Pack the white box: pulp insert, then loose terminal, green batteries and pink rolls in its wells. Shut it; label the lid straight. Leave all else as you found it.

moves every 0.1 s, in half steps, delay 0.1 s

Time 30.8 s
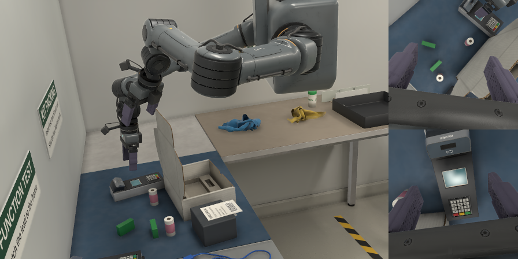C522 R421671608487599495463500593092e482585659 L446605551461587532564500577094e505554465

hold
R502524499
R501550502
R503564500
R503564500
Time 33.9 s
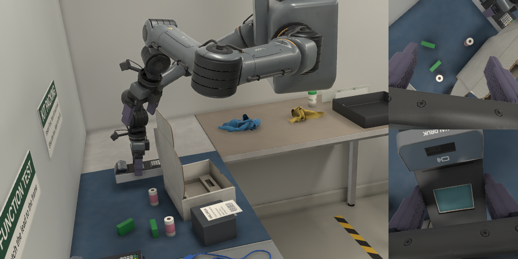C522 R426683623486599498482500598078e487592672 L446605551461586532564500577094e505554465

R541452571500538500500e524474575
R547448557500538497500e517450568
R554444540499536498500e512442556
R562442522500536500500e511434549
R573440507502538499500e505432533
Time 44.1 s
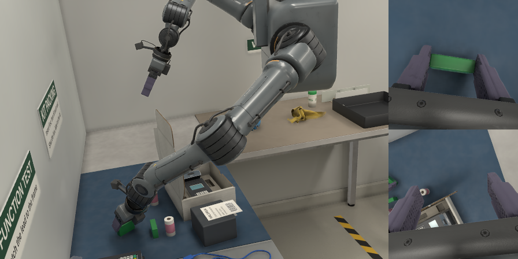C522 R444605624450587500499500600091e501518689 L422693543456577546572500569059e505598476

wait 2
L502478499502498499500
L509454495502496496500
L532444482503490492500
L561446470505484488500
L583452461505482488500
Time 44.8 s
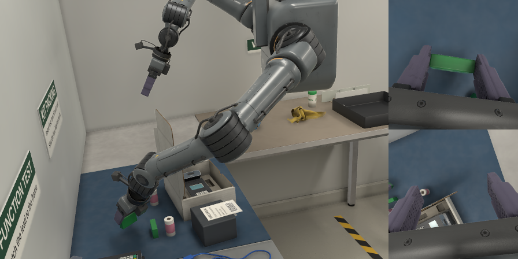C522 R444605624450587500499500600091e501518689 L427684541456578545568496573059e508593470

L589456459504482489500
L589462459504484489500e563460442
L591470458504484489500
L594478455504484489500
L596486455502484490500
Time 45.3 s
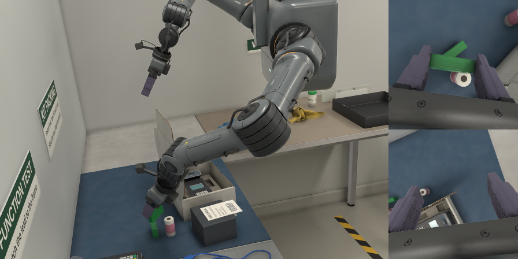C522 R444605624450587500499500600091e501518689 L455672527458582540552486584059e530581450

L597492465501482489500
L598494481501480489500
L591492513498474489500
L579486545495468488500
L558482572493466492500
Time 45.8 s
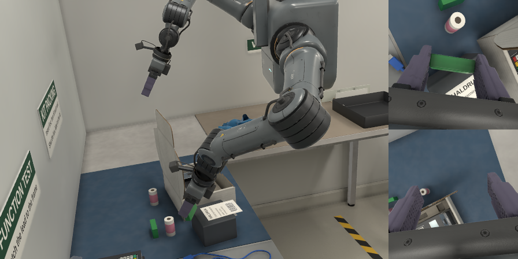C522 R444605624450587500499500600091e501518689 L479670525459586530532483593059e543577445

L537480585492466497500e411546541
L516484576492472499500e393552560
L499490562493480501500e398554571
L495496555494482502500
L491496550493484504500
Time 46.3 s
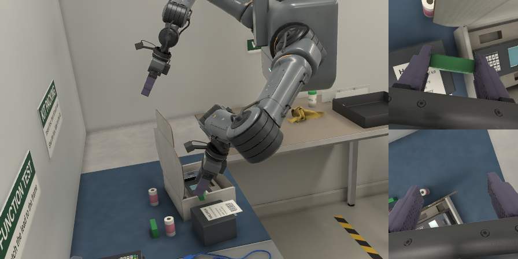C522 R444605624450587500500500600091e501518689 L486666546454588512505489599059e517591461

L483498550494486505500e395528614
L480504547494486505500e379474626
L480506541493486504500e371420641
L476504537493486504500e392404646
L469512541492484507500e423418661
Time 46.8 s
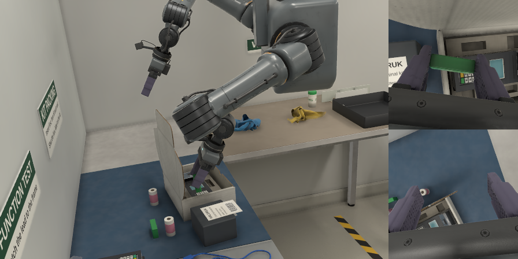C522 R444605624450587500500500600091e500518689 L481667559449586502492493599059e487581496

L461526550491478511500e446442678
L457540557491474514500e474470680
L461560550489474515500e499498669
L472568532491476514500e517516640
L488558516497486508500e519524582
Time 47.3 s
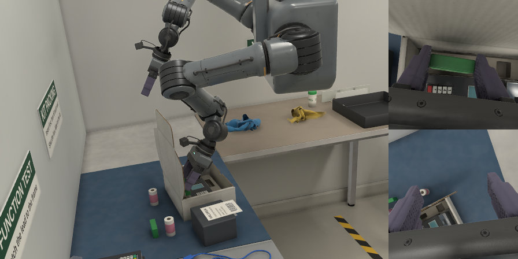C522 R444605624450587500500500600091e501518689 L471680571440578481470500595059e481576541

L498540504500494503500e511522530
L500520497e505512509
hold
L501498502500502500500
hold
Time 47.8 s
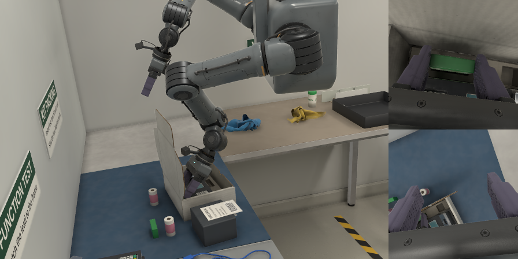C522 R444605624450587500499500600091e501518689 L470686571440577479468500595059e483578546

hold
L500500503
L501502504
L501504504
L500506500
L500506500
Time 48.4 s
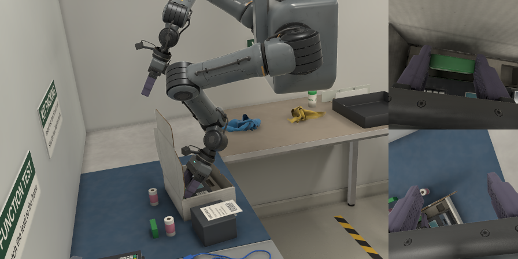C522 R444605624450587500499500600091e501518689 L471686572440577480468500595059e483579546

L500506500
L500508500
L500510500
L500514500
L500518500
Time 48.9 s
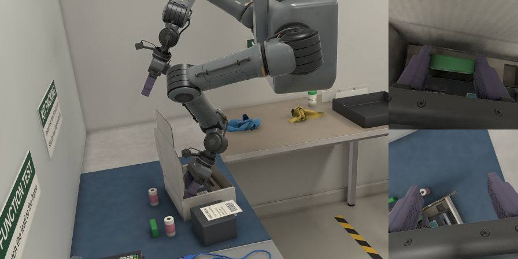C522 R444605624450587500499500600091e501518689 L471689572439577480468500595059e484581546

L500516500
L500508500
L500502500
hold
hold
L500502500501500502511
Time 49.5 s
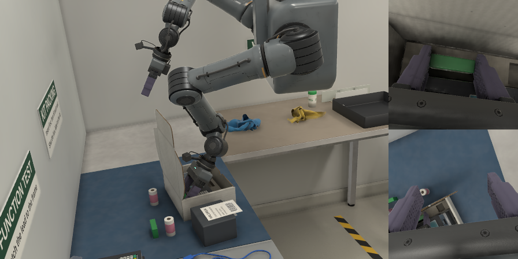C522 R444605624450587500499500600091e501518689 L471692572439577480468500595059e484583546

hold
L500502500500500500500
hold
hold
hold
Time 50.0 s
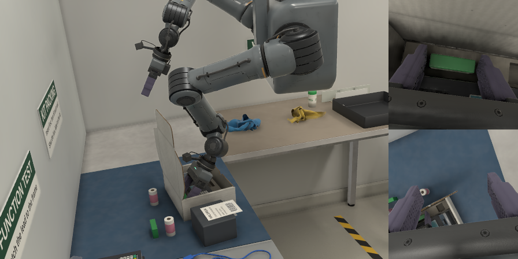C522 R444605624450587500499500600091e501518689 L471692572439577480468500595070e484583547

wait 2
L505472503
L511446504502502499500
L516446500506508489500
L520452490511514479500
L532446467511516477500
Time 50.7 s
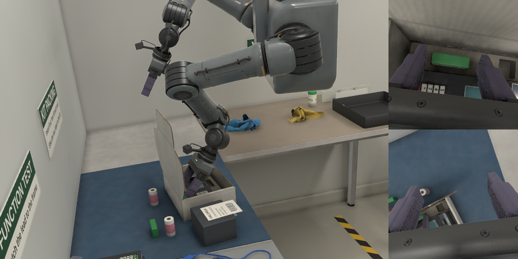C522 R444605624450587500499500600091e501518689 L474682572443581485472498596070e480573538

L542440445511514479500e488424393
L542448426510512481500e499442362
L537464412508510482500e521468330
L529480400508510482500
L521496396507512481500
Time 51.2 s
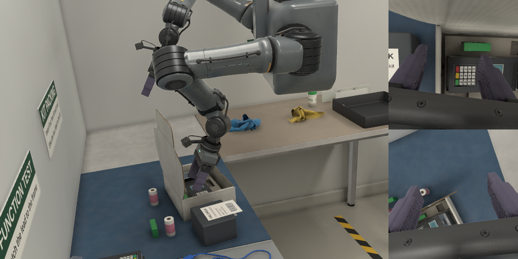C522 R444605624450587500499500600091e501519689 L483669556456590498482493598070e480560508

L512508399507512481500
L502516402507510481500
L486524403506508479500e607512376
L467528409504506480500e595530408
L442528434500502484500e547538459
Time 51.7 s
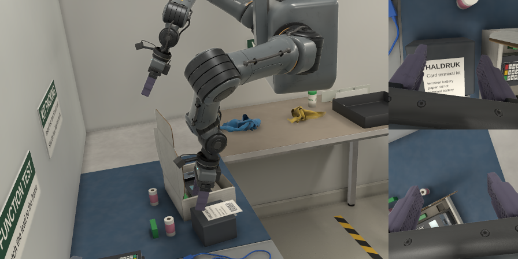C522 R444605624450587500499500600091e501519689 L484672528474596507490490599070e506557463

L419526465497498487500e495538504
L406522505495494488500e449528542
L406520532495494491500e423516573
L414516554493492492500
L422512563492488494500
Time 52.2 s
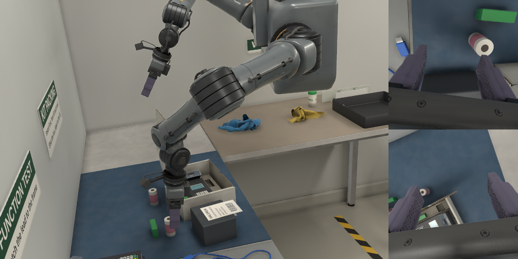C522 R444606624450587500500500600091e501519689 L463679522487599505487493599070e502566467

L437512561492488494500
L454510551493490495500
L475504530496494498500
hold
L500500497
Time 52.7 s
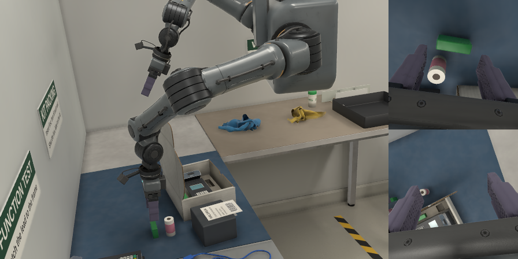C522 R444605624450587500499500600091e501518689 L448681537492600498478500597070e488570488

hold
L498504501
L499520498
L499538498
L499546498
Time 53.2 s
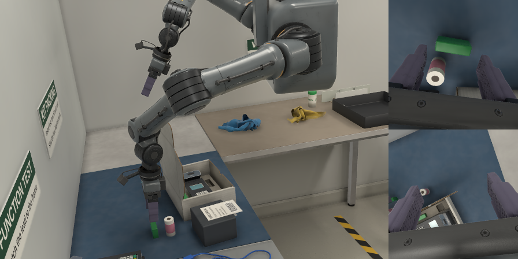C522 R444605624450587500499500600091e501518689 L447685536492600498477500597070e488572489

L499544498
L499538498
L500530500
L500518500
hold
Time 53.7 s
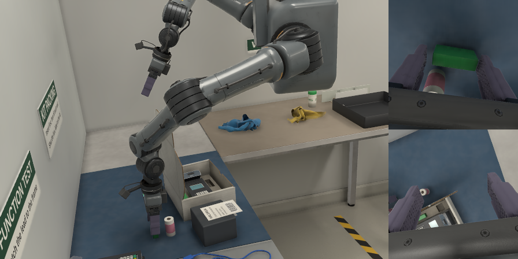C522 R444605624450587500499500600091e501518689 L447695536492600498478500597070e488578492

hold
L500500500500498500494
hold
L500500500500500500494
hold
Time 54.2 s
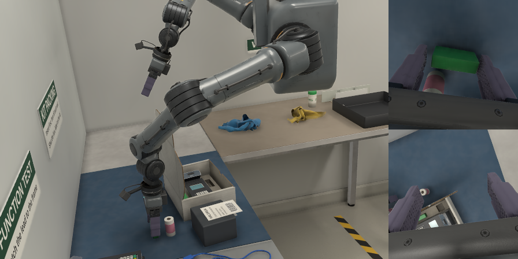C522 R444605624450587500499500600091e501518689 L447695536492600498477500597070e488578492

L500500500500500500494
hold
hold
L500500500500500500494
hold
L503500497500500500494
